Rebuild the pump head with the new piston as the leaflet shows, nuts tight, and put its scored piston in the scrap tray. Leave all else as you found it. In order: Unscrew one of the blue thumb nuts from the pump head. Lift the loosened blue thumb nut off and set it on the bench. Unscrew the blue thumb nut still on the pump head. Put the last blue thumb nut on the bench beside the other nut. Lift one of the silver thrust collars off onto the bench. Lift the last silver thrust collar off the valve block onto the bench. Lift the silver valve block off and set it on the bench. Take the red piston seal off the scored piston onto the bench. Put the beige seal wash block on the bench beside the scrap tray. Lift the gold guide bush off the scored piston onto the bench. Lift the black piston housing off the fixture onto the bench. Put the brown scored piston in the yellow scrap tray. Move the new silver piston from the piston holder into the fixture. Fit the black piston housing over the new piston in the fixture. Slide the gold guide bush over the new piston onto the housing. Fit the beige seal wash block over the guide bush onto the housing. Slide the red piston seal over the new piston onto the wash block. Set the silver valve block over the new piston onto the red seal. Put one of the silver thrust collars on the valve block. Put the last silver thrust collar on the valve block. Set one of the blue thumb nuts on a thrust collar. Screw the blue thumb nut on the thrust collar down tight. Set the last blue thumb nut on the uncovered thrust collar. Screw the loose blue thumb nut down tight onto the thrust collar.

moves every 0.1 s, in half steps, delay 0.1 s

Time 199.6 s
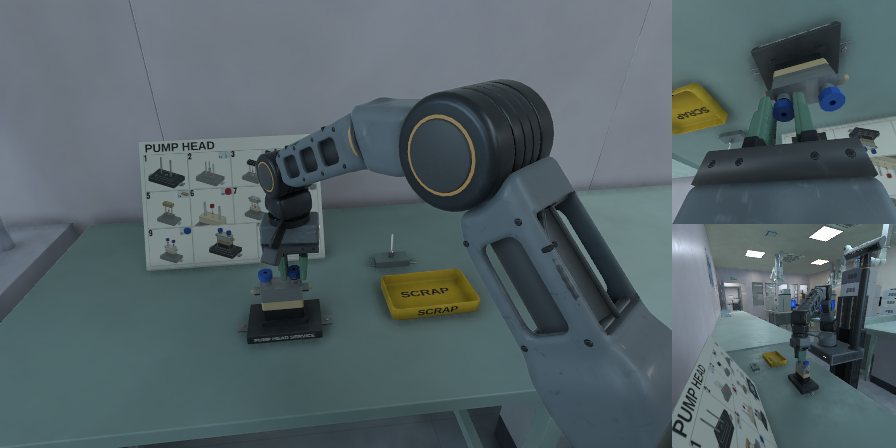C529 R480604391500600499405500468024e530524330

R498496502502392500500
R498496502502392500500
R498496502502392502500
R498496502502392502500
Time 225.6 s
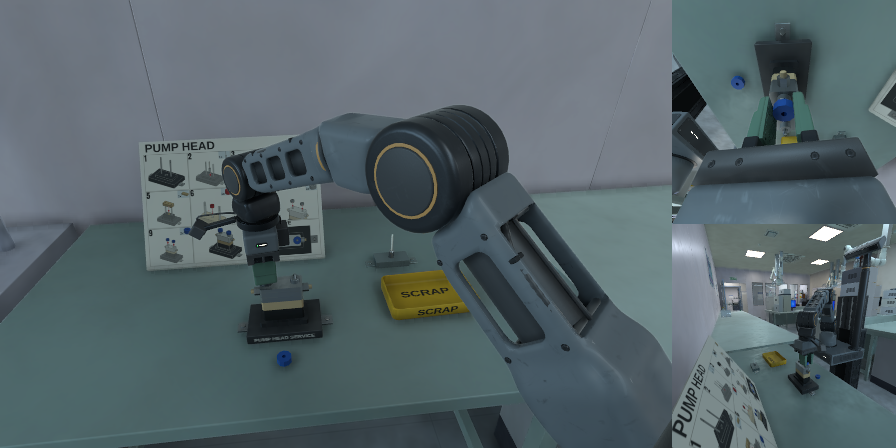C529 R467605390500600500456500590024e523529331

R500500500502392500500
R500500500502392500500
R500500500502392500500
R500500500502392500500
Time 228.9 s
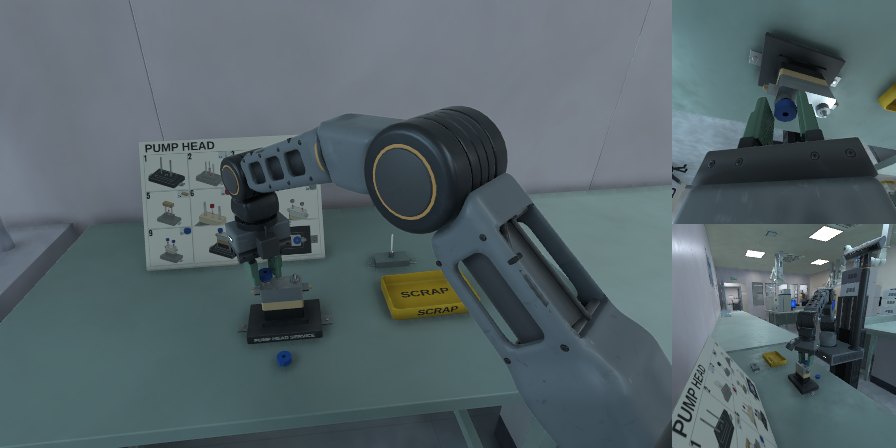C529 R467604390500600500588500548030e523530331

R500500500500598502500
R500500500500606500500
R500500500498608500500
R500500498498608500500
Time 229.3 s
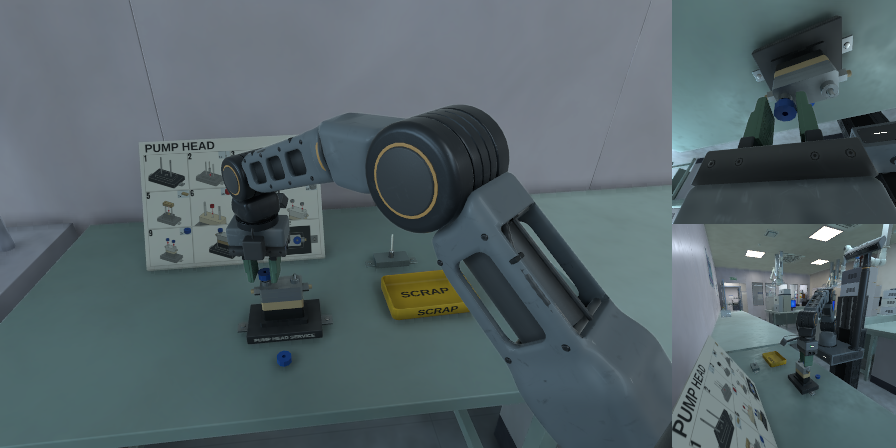C529 R467604390500600500597500475030e523529331

R502500500500608500500
R502500500500608500500
R500500500498608500500
R500500500498608500500
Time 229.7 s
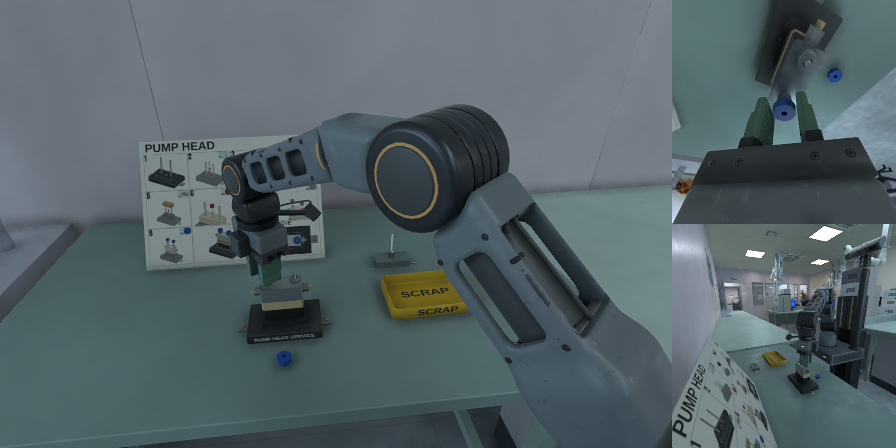C529 R467604390500600500549500413030e523529331

R500500500500608500500
R500500500500608500500
R500500500500608500500
R500500500500608500500
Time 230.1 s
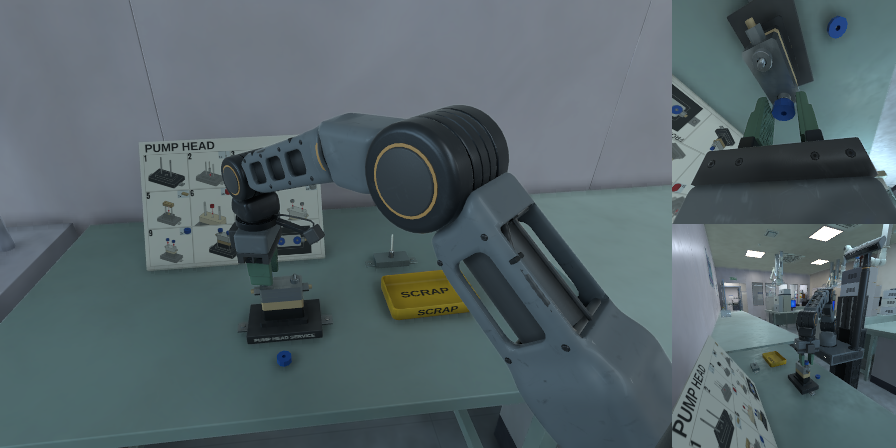C529 R467605390500600500470500404030e523529331

R500498500500608502500
R500500500500608502500
R502500500498608500500
R500500500498608500500
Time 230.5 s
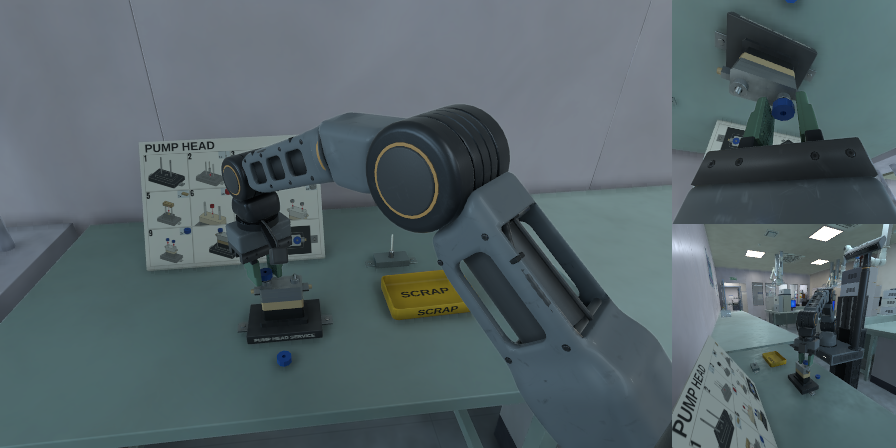C529 R467605390500600500410500455030e523529331

R500500500500608500500
R500500500500608500500
R500500500500608502500
R500500500500608502500
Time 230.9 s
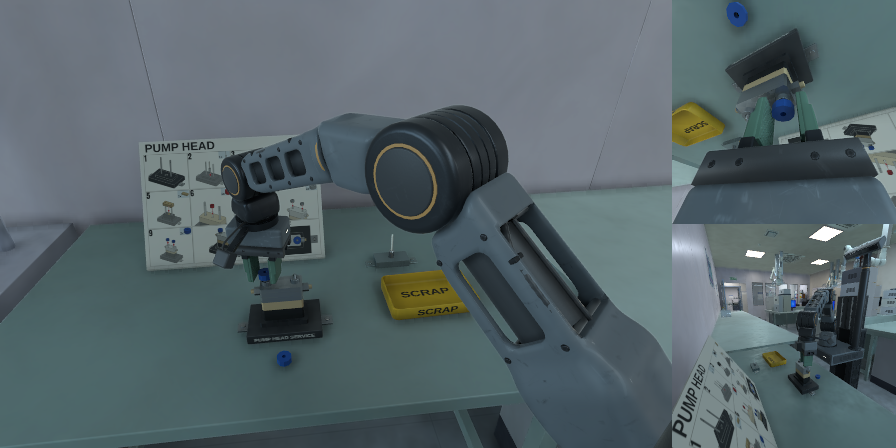C529 R467605390500600500406500534030e523529331

R500500500500608500500
R500500500498608500500
R500500500498608500500
R502498500500608500500
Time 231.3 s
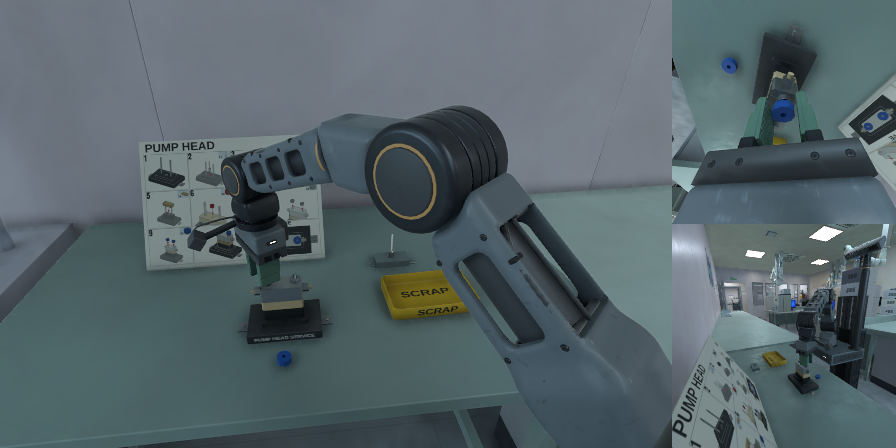C529 R467605390500600500460500591030e523530332

R500500500500608500500
R500500500500608502500
R500500500500584500500
R500498500500542500500
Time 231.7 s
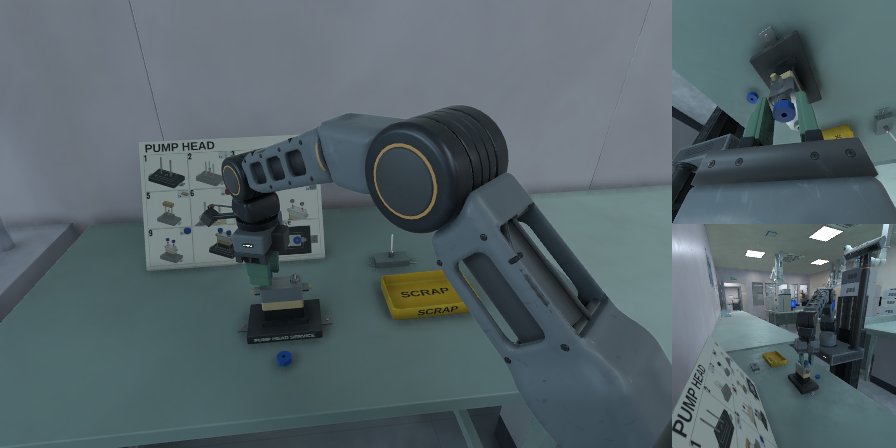C529 R467604390500600500532500595030e523529331

hold
hold
R502500500500498500470
hold
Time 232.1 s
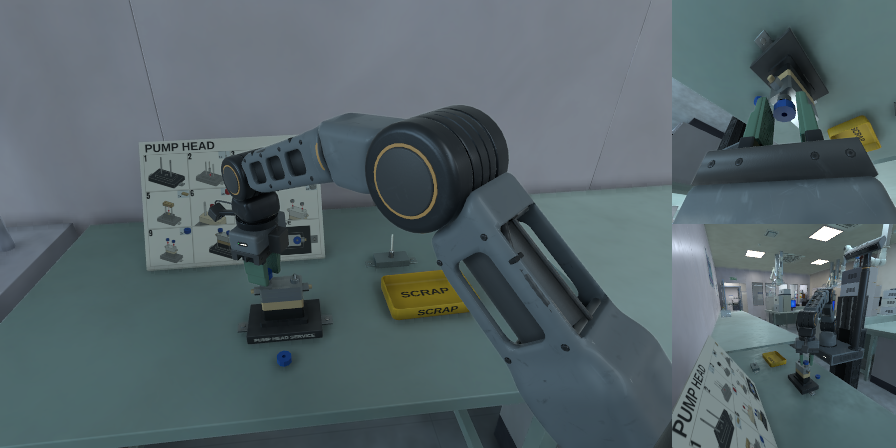C529 R467604390500600500536500593030e523529331

R500500500500500500500
hold
hold
hold
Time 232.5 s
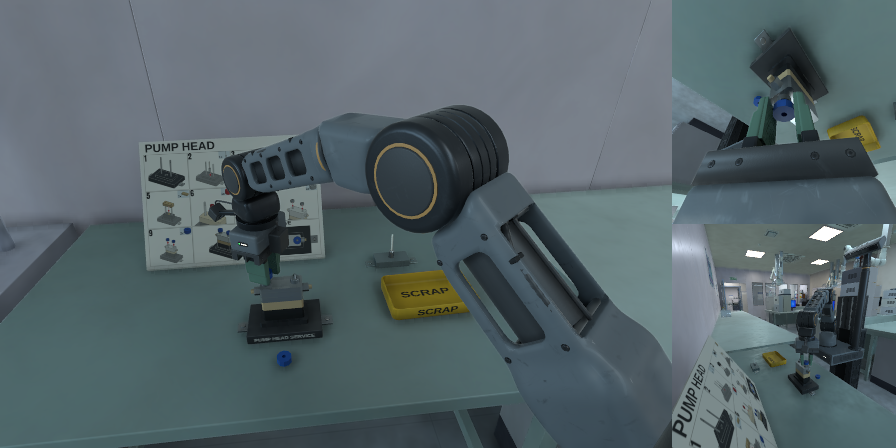C529 R467604390500600500536500593024e523529331

R500500500500476500500
R500500500500432500500
R500500500500402500500
R500500500502394500500
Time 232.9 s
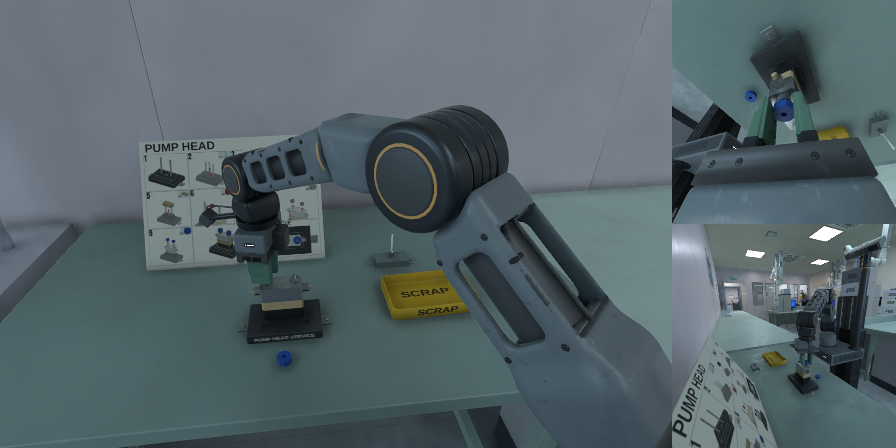C529 R467604390500600500494500600024e523529331

R500500500502394500500
R500500500502392500500
R500500500502392500500
R500500502502392500500
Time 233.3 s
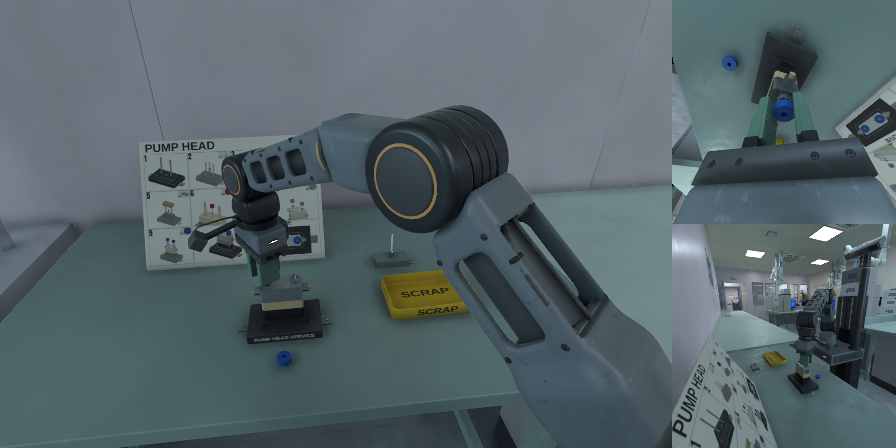C529 R467604390500600499424501565024e523529331

R500500502502392500500
R500500502502392500500
R500500502502392500500
R498500502502392502500
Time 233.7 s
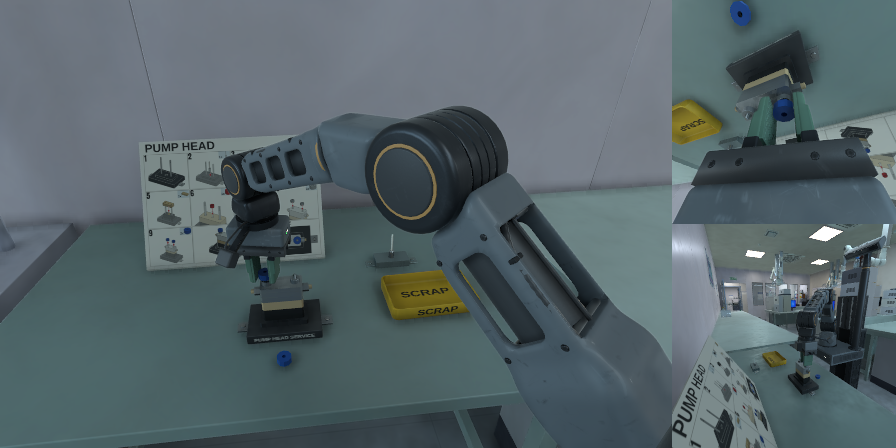C529 R467604390501600499400501490024e523530332

R498500502502392502500
R498500502502392502500
R498500502502392502500
R498500502502392502500
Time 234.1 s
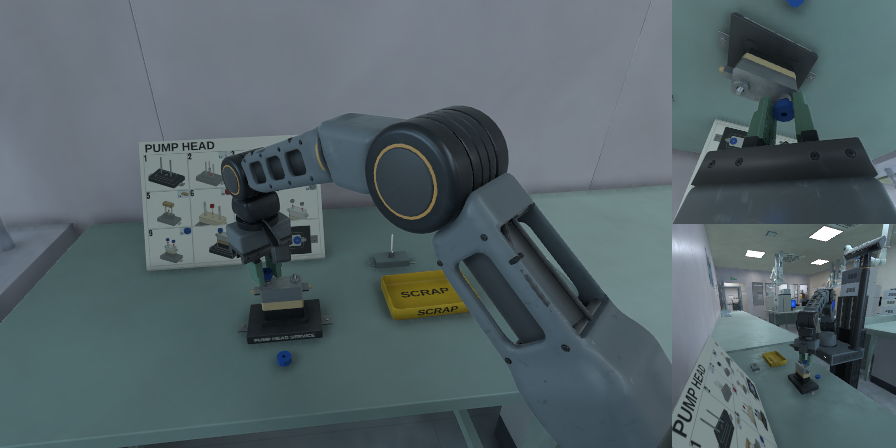C529 R467604390501600500438500421024e523529331

R498500502502392502500
R498500502502392502500
R498500500500392502500
R496500500500392502500
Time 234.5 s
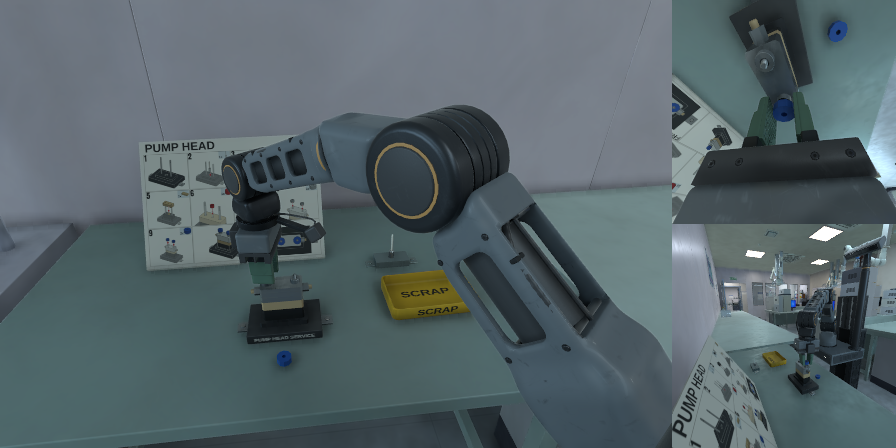C529 R467604390501600500514500401024e523529331

R496500500500392502500
R498500500500392502500
R498500500500392500500
R498500500500392500500
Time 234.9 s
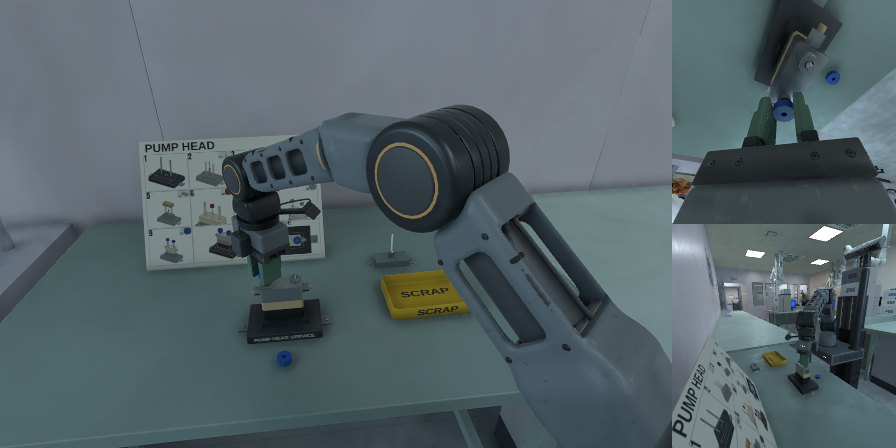C529 R467604390500600500581500442024e523529331

R498500498500392500500
R498500498500392500500
R498500498500392500500
R498500498500392500500
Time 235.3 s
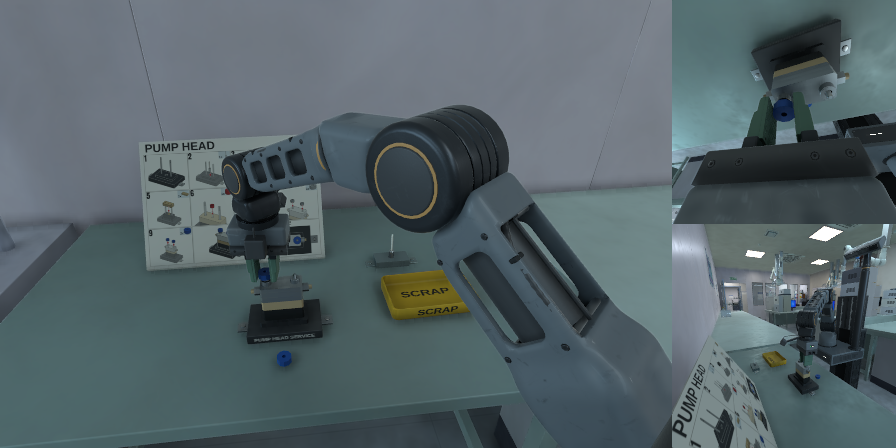C529 R467604390500600500598500519024e523529331

R498500498500418500500
R500500498500460500500
hold
hold
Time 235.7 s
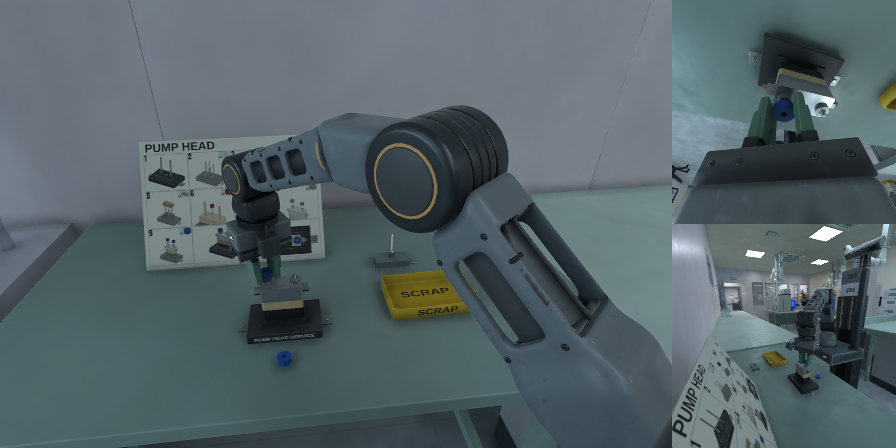C529 R467604390500600500584500554024e523529331

R500500498500500500510
R500500498500500500506
hold
hold
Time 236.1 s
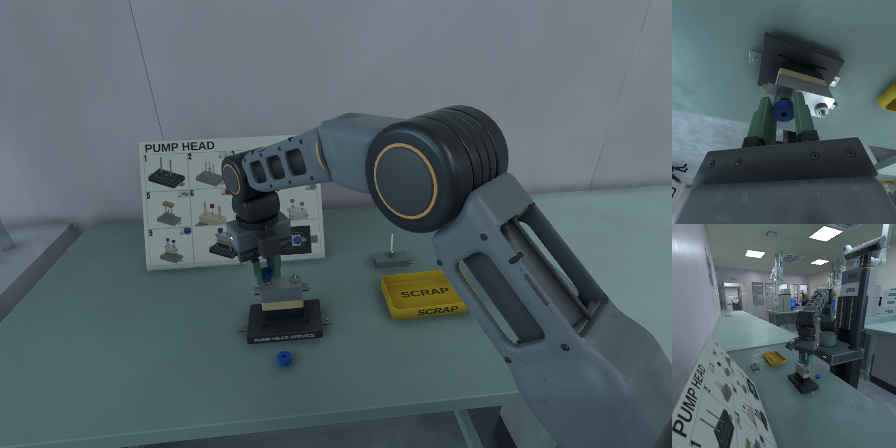C529 R467604390500600500584500555029e523529331

hold
hold
R500500500500508500500
R500500500500546500500
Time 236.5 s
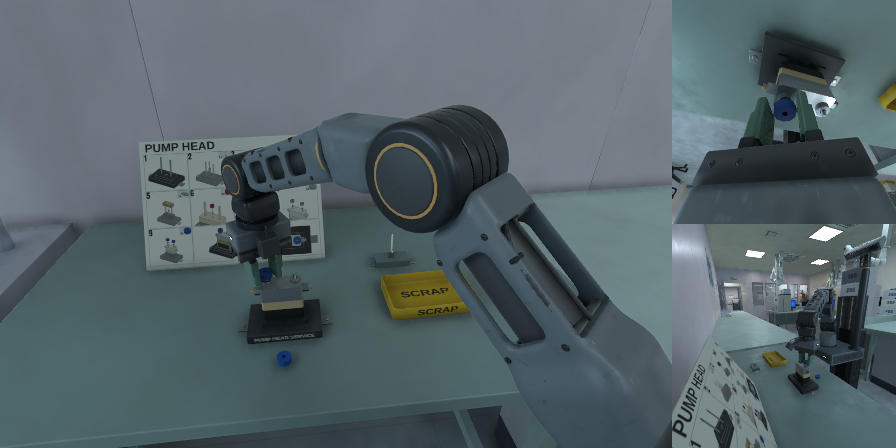C529 R467604390500600500585500552030e523529331

R500500500500586500500
R500500500500604500500
R500500500500606500500
R500500500500608500500
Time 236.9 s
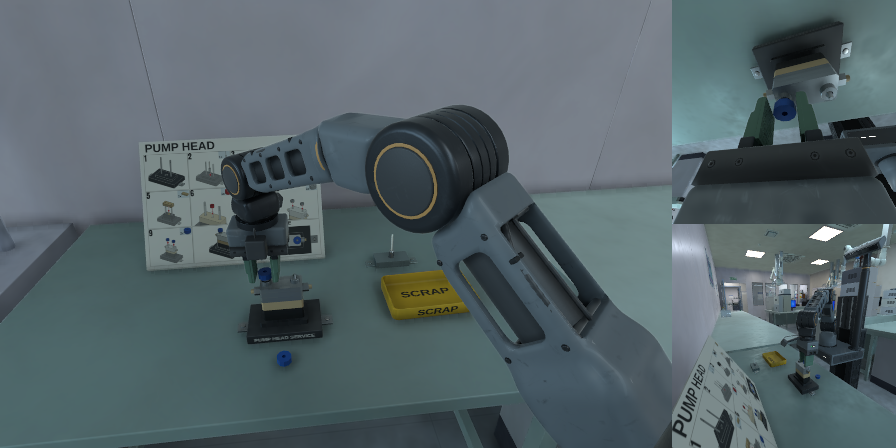C529 R467604390500600500599500484030e523529331

R500500500500608502500
R500500500500608502500
R502500500498608500500
R500500500498608500500
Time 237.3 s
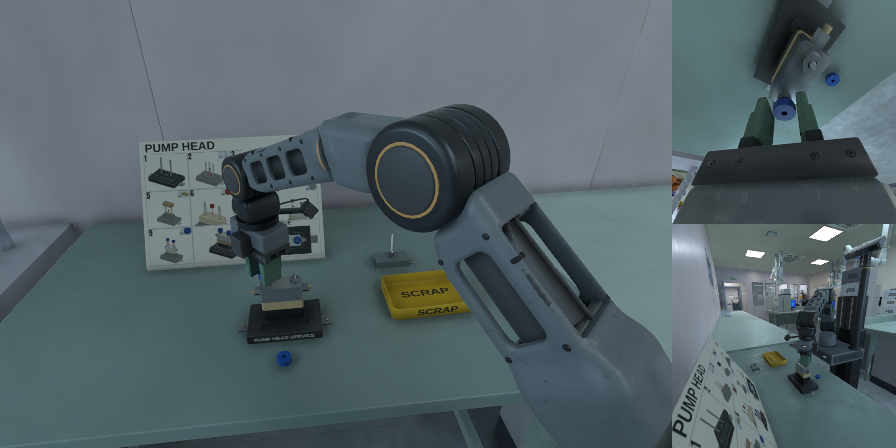C529 R467604390500600500557500418030e523529331

R500500500500608500500
R500498500500608500500
R500500500498608500500
R500500500498608500500
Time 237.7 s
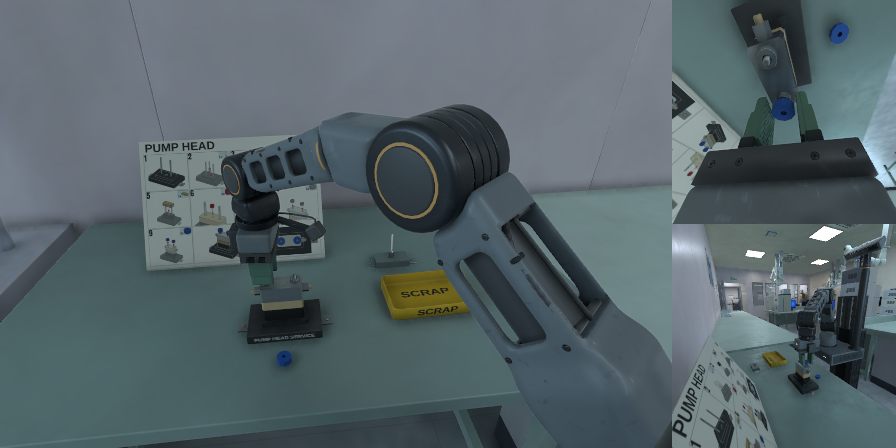C529 R467604390500600500480500402030e523529331

R500500500500608500500
R500498500500608500500
R500500500500608502500
R500500500500608502500
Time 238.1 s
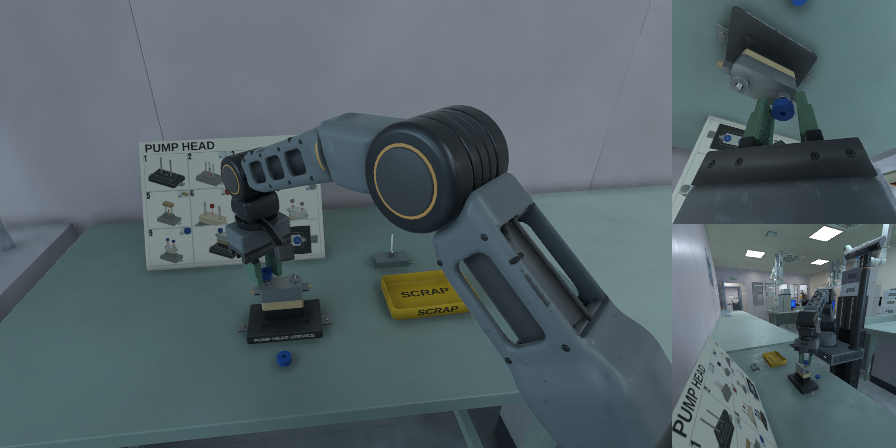C529 R467604390500600500415500447030e523529331

R502500500500608500500
R502500500498608500500
R500500500498608500500
R500500500500608500500
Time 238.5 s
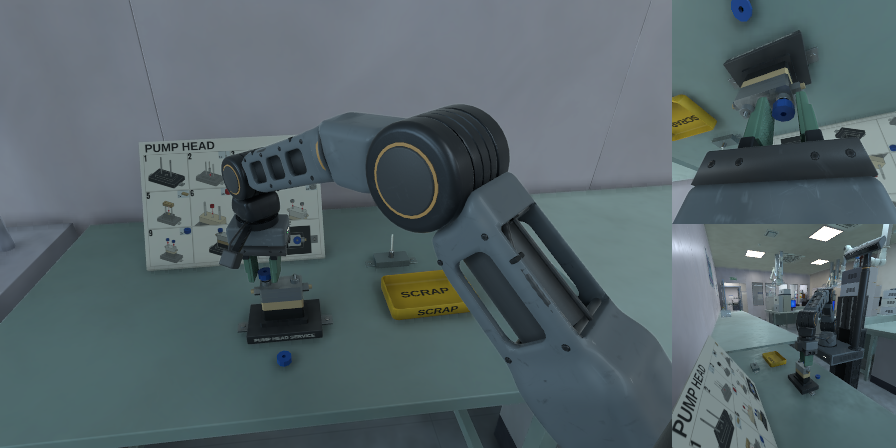C529 R467604390500600500403500524030e523529331

R500500500500608500500
R500500500500608502500
R500500500500608502500
R500500500500608500500
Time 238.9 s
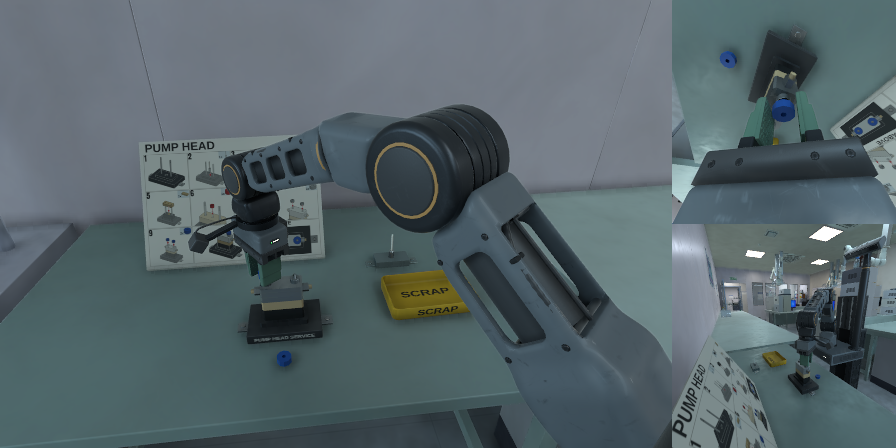C529 R467604390500600500451500587030e523529331

R500500500498608500500
R500500500498608500500
R502500500500600500500
R500500500500562500500
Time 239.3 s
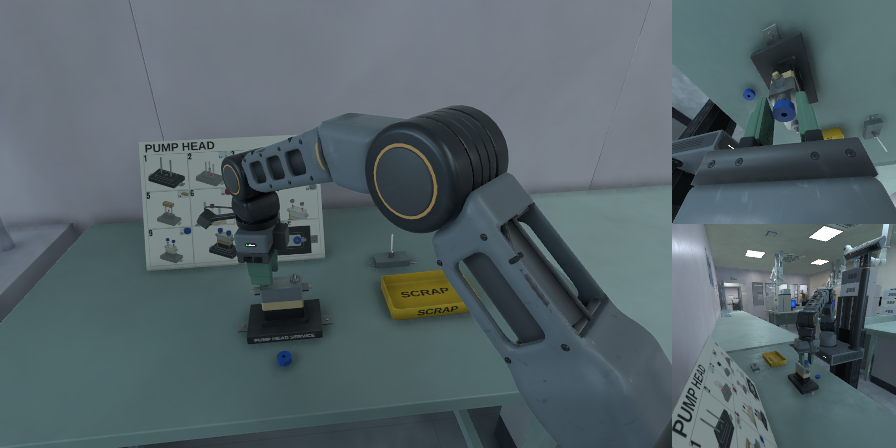C529 R467604390500600500527500596030e523529331

R500498500500522500500
R500500500500504500500
R500500500500500500470
hold
hold
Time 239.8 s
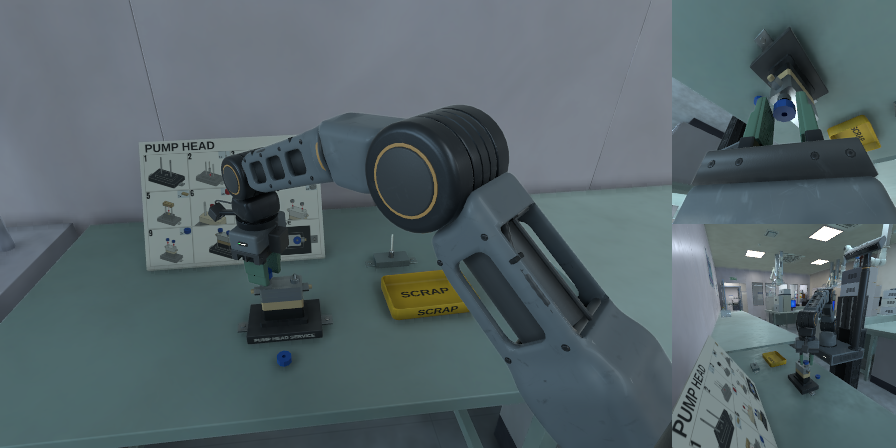C529 R467604390500600500537500593030e523529331

hold
hold
hold
R500500500500492500500
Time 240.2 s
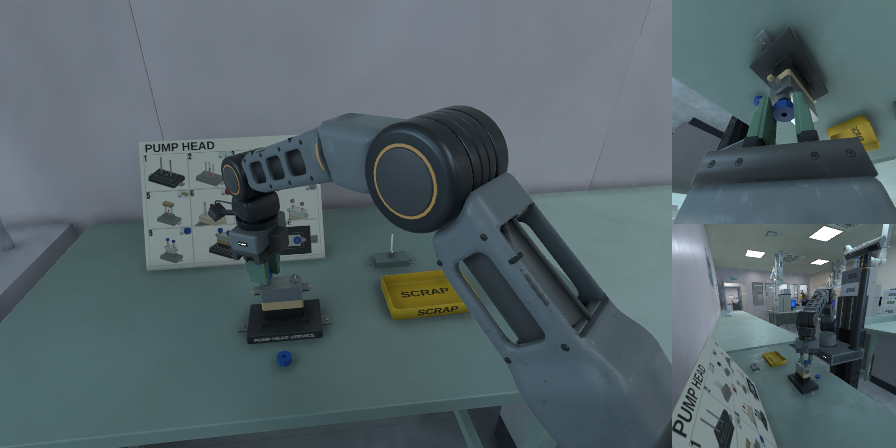C529 R467604390500600500536500593024e523529331

R500498500500456500500
R500498500500416500500
R500498500502396500500
R500498500502392500500
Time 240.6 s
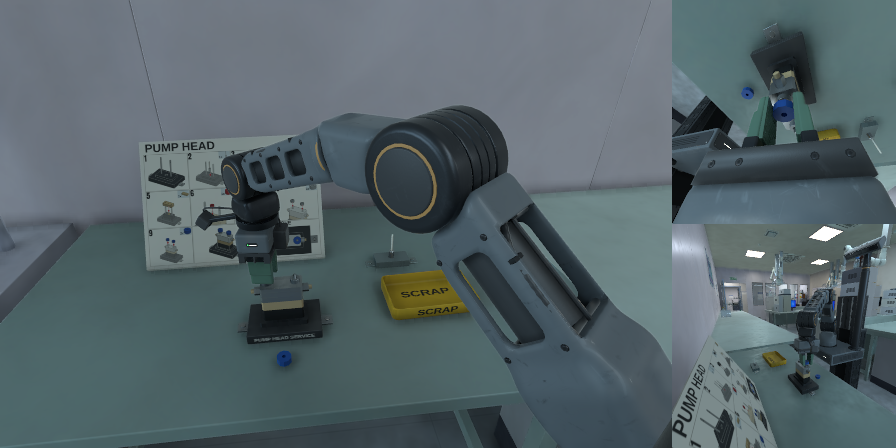C529 R467604390500600500485500599024e523529331

R500498500502392500500
R500498500502392500500
R500498500502392500500
R500498502502392500500
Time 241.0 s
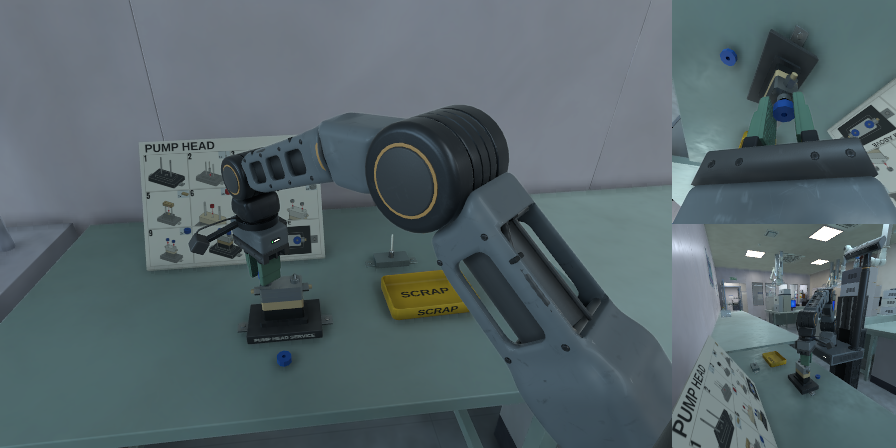C529 R467604390500600500418500557024e523529331

R500498502502392500500
R500498502502392500500
R500498502502392500500
R498498502502392502500
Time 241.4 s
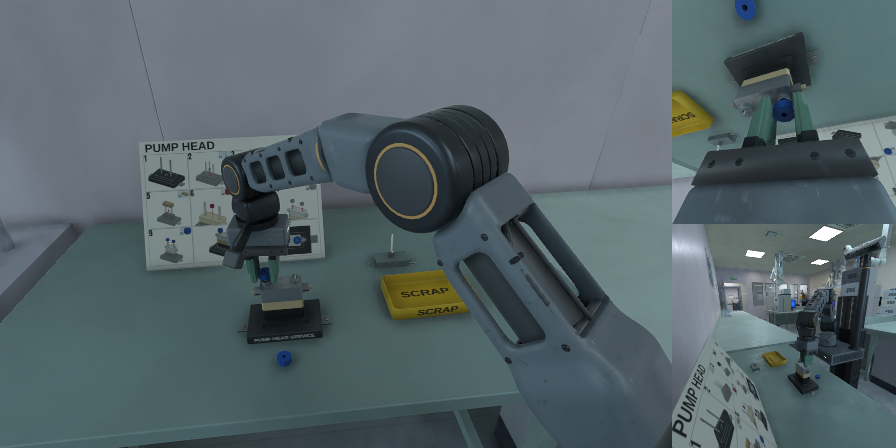C529 R467604390501600500402501480024e523529331

R498498502502392502500
R498498502502392502500
R498498502502392502500
R498498502502394502500
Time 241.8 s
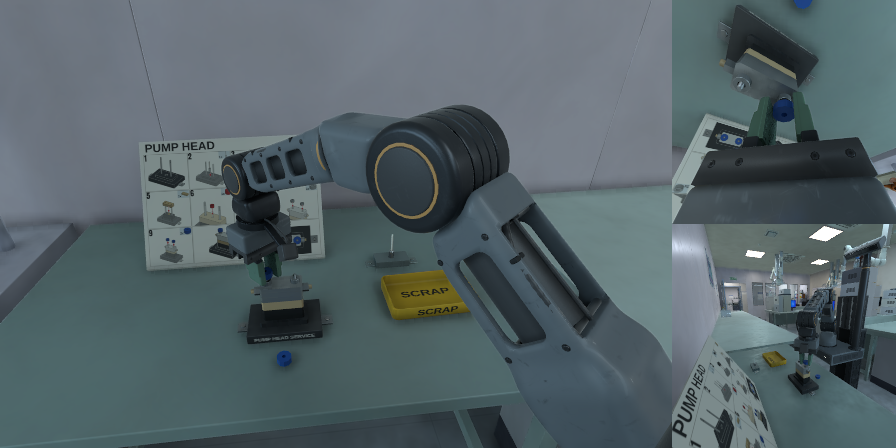C529 R467604390501600500446500416024e523529331

R498498502502392502500
R498498500502392500500
R498498500502392500500
R498498500500392500500
